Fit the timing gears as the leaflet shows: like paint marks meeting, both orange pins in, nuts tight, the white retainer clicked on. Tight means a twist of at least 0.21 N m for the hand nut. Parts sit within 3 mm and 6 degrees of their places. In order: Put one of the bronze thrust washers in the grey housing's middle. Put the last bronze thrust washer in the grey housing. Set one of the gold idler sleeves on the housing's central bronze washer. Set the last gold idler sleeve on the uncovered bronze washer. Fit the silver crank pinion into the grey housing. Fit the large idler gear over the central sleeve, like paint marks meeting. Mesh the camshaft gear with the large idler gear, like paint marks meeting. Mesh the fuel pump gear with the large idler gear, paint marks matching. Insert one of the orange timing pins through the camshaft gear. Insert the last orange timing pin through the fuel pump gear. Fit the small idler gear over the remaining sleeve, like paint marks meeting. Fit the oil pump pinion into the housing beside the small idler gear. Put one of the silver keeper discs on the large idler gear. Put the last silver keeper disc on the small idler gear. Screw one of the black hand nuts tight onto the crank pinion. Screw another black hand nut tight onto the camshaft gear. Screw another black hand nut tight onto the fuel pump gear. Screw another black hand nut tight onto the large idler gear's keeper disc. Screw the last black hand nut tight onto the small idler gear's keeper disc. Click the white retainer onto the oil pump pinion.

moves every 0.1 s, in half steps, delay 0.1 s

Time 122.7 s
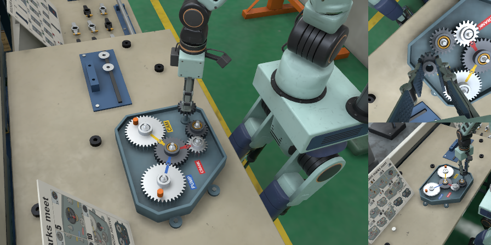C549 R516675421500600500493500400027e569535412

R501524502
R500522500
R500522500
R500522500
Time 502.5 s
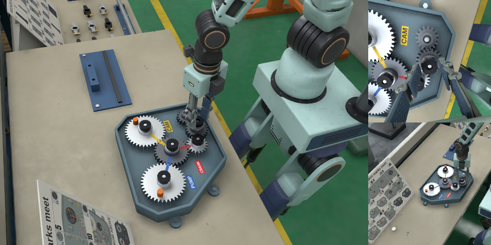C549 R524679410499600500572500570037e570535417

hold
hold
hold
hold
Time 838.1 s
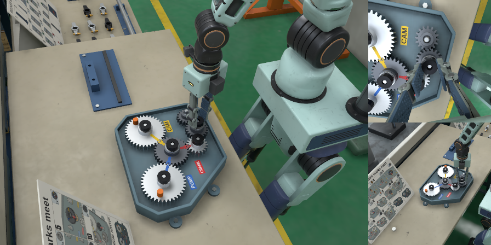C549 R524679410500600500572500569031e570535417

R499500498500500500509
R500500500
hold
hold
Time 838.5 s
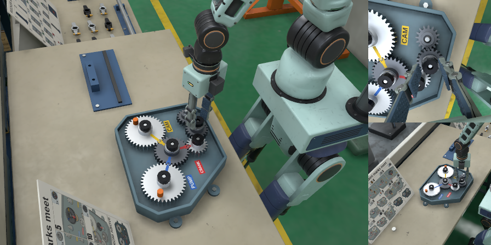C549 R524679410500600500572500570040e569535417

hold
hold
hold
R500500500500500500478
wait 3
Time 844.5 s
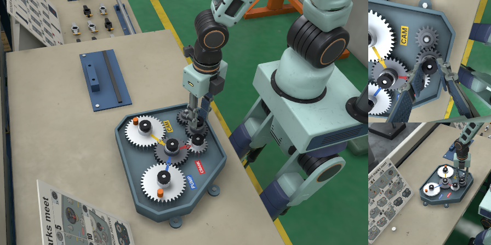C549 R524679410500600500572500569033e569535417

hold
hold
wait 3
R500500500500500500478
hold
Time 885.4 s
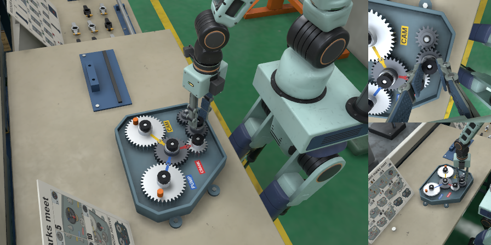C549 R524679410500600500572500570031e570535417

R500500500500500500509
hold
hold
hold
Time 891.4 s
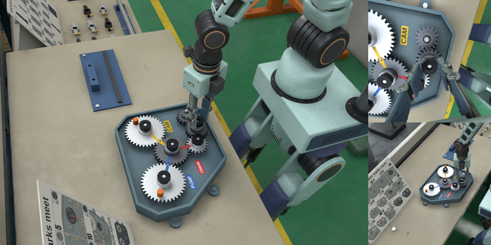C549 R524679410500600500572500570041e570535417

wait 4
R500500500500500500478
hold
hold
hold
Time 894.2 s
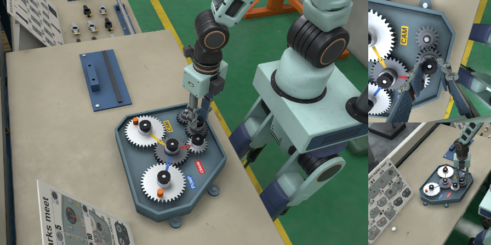C549 R524679410500600500572500570032e570535417

hold
hold
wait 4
R500500500500500500514
R500500500500500500509
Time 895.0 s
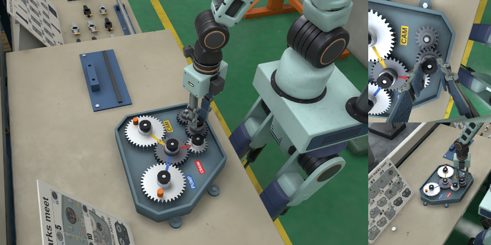C549 R524679410500600500572500570031e570535417

hold
hold
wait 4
R500500500500500500478
hold
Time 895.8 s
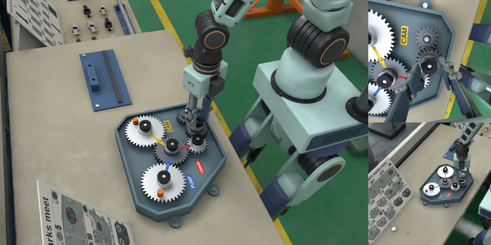C549 R524679410500600500572500570041e570535417

hold
hold
hold
hold
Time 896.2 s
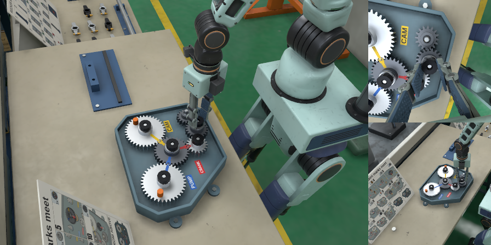C549 R524679410500600500572500570032e570535417

hold
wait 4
R500500500500500500514
R500500500500500500509
hold
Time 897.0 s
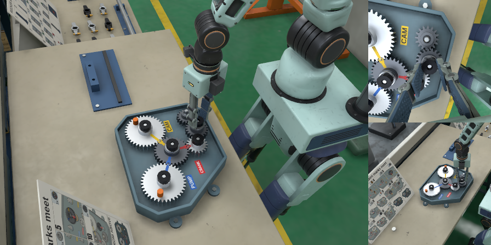C549 R524679410500600500572500570035e570535417

hold
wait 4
R500500500500500500478
hold
hold
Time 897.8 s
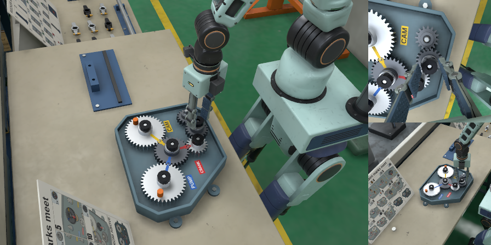C549 R524679410500600500572500570038e570535417

hold
hold
hold
hold
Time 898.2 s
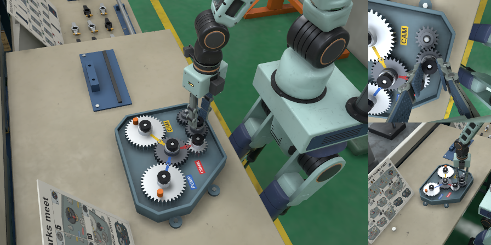C549 R524679410500600500572500570031e570535417

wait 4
R500500500500500500515
R500500500500500500509
hold
hold
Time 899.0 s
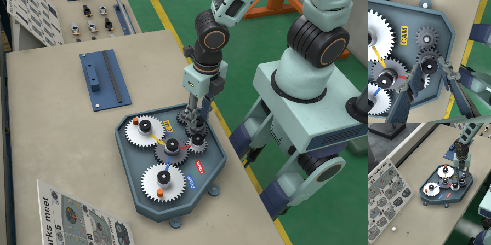C549 R524679410500600500572500570041e570535417

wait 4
R500500500500500500478
hold
hold
hold
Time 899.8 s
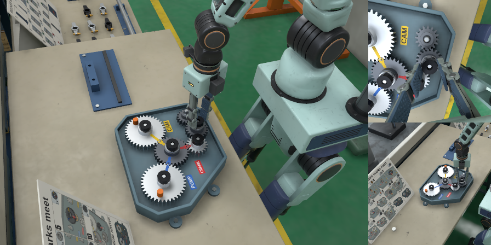C549 R524679410500600500572500570032e570535417

hold
hold
hold
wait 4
R500500500500500500515
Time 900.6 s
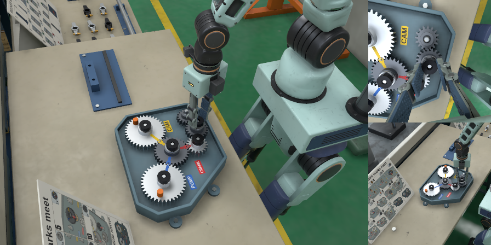C549 R524679410500600500572500570031e570535417

R500500500500500500509
hold
hold
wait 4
R500500500500500500478
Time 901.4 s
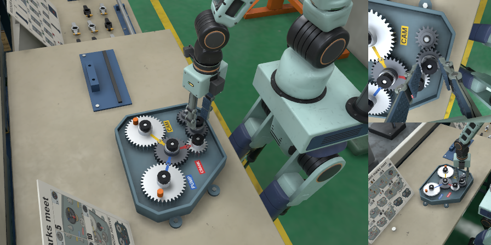C549 R524679410500600500572500570041e570535417

hold
hold
hold
hold
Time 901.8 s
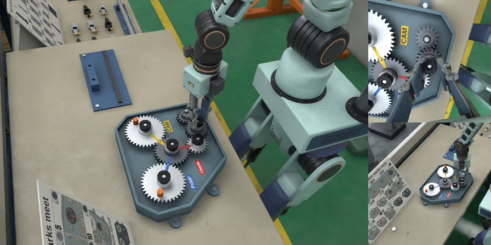C549 R524679410500600500572500570032e570535417

hold
hold
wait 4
R500500500500500500514
R500500500500500500509
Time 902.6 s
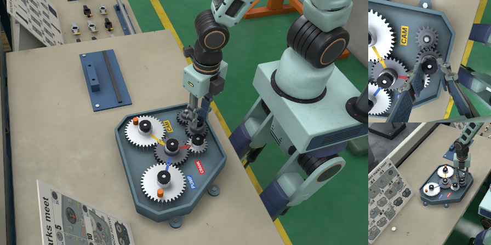C549 R524679410500600500572500570031e570535417

hold
hold
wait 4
R500500500500500500478
hold
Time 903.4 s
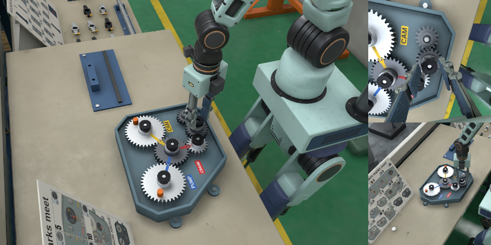C549 R524679410500600500572500570041e570535417

hold
hold
hold
hold
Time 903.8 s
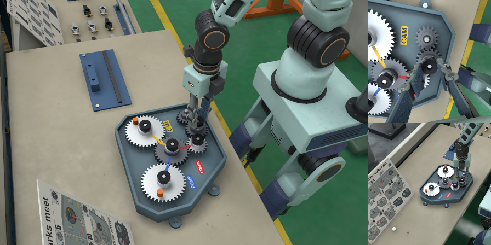C549 R524679410500600500572500570032e570535417

hold
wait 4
R500500500500500500515
R500500500500500500509
hold
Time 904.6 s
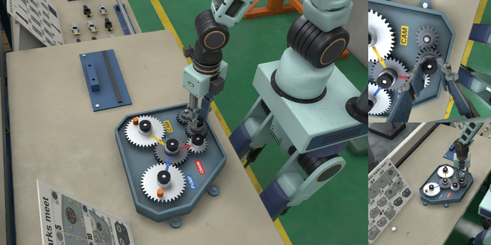C549 R524679410500600500572500570035e570535417

hold
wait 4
R500500500500500500478
hold
hold
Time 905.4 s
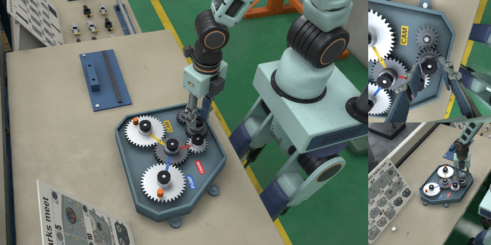C549 R524679410500600500572500570037e570535417

hold
hold
hold
hold
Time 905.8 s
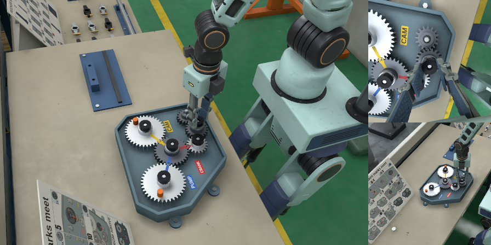C549 R524679410500600500572500570031e570535417

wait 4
R500500500500500500515
R500500500500500500509
hold
hold
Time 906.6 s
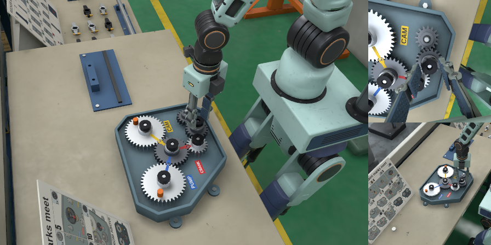C549 R524679410500600500572500570040e570535417

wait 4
R500500500500500500478
hold
hold
hold
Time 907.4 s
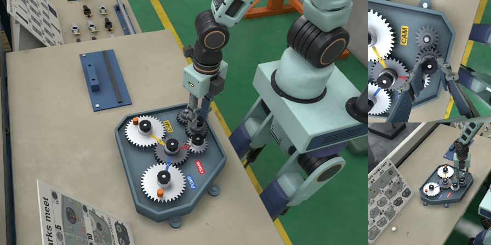C549 R524679410500600500572500570032e570535417

hold
hold
hold
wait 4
R500500500500500500514
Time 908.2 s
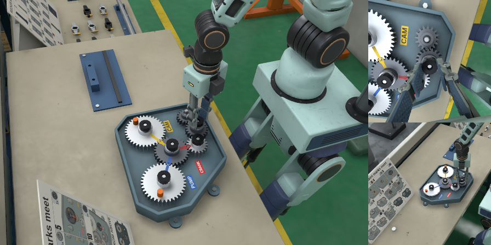C549 R524679410500600500572500570031e570535417

R500500500500500500509
hold
hold
hold
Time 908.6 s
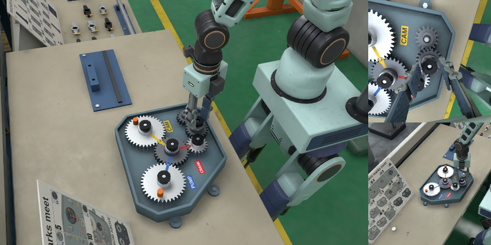C549 R524679410500600500572500570041e570535417

hold
hold
hold
R500500500500500500478
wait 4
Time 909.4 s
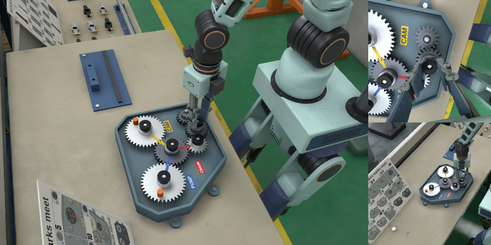C549 R524679410500600500572500570032e570535417

hold
hold
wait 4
R500500500500500500515
R500500500500500500509
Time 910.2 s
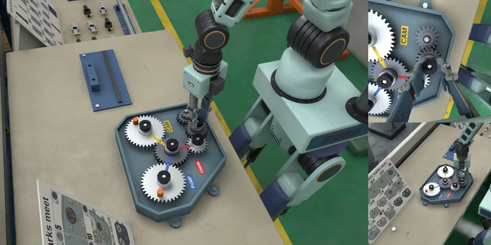C549 R524679410500600500572500570031e570535417

hold
hold
hold
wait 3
R500500500500500500478
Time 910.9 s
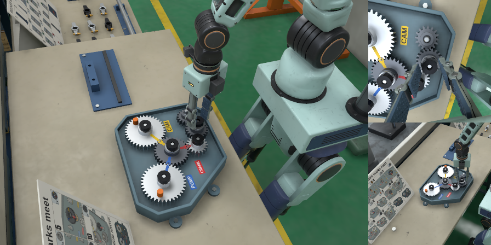C549 R524679410500600500572500570041e570535417

hold
hold
hold
hold
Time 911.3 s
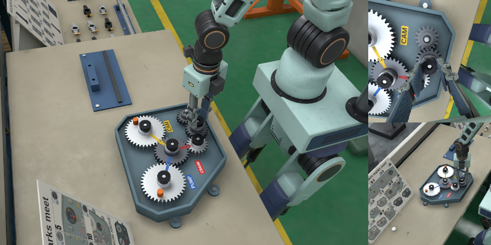C549 R524679410500600500572500570032e570535417

hold
hold
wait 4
R500500500500500500515
R500500500500500500509
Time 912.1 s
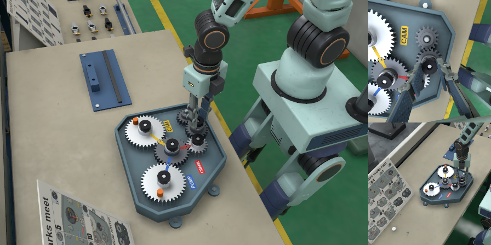C549 R524679410500600500572500570031e570535417

hold
hold
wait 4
R500500500500500500478
hold
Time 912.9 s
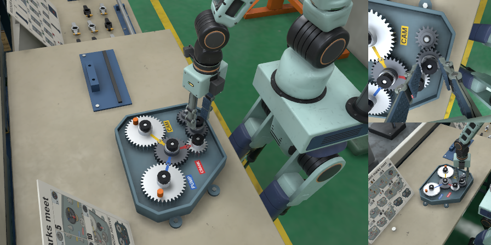C549 R524679410500600500572500570041e570535417

hold
hold
hold
hold
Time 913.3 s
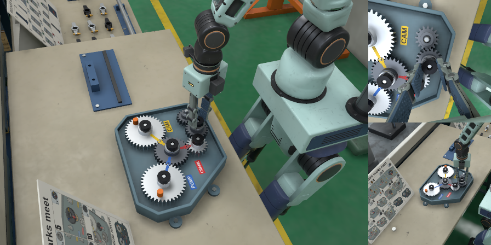C549 R524679410500600500572500570032e570535417

hold
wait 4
R500500500500500500514
R500500500500500500509
hold
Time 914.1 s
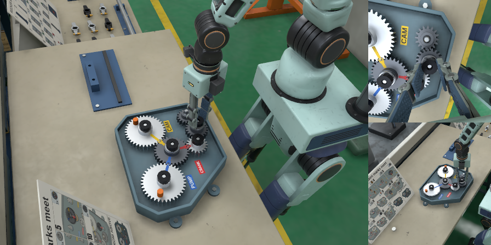C549 R524679410500600500572500570032e570535417

hold
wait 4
R500500500498500501478
hold
hold
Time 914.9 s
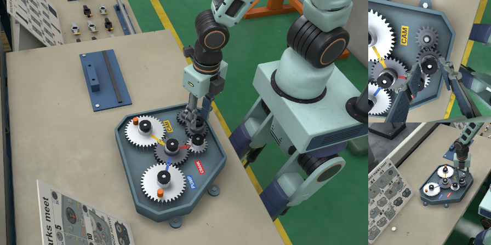C549 R524679410499600500572500570040e570535417

hold
hold
hold
hold
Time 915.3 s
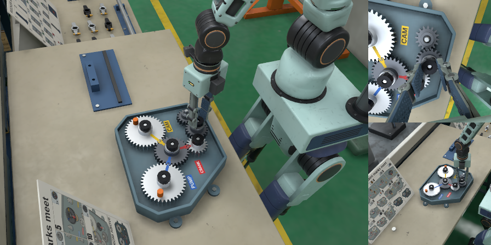C549 R524679410499600500572501570031e570534417

hold
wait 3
R499500498500500500515
R499500498500500500509
hold
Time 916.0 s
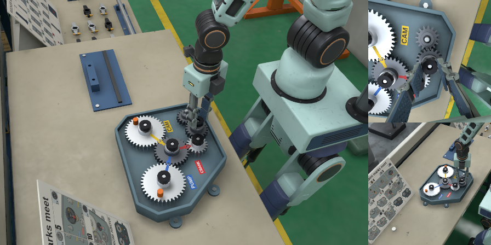C549 R524679410499600500572501570038e570535417

hold
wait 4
R500500500500500500478
hold
hold
